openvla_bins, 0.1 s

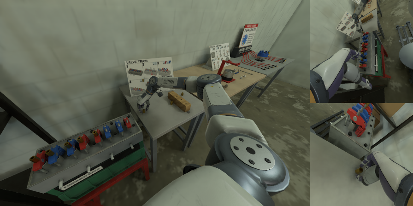R -82 53 756, 0 76 65, -90 29 -34, 16, tips 14 25 124, 15 68 125, 7 44 74, -10 40 66, -21 39 59. L -449 170 155, 0 76 65, -50 56 -66, 96, tips 15 12 123, 21 -106 124, 4 -106 125, -13 -107 122, -28 -104 102. Base. Head -40 40. Camera 550, 0 -76 -65

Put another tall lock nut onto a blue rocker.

128 128 128 128 128 128 31 129 131 129 128 124 128 128 128 128 128 128 128 128 128 128 128 128 128 128 128 128 255 128 128 128 128 128 128 128 128 128 128 128 128 128 128 128 128 128 128 128 128
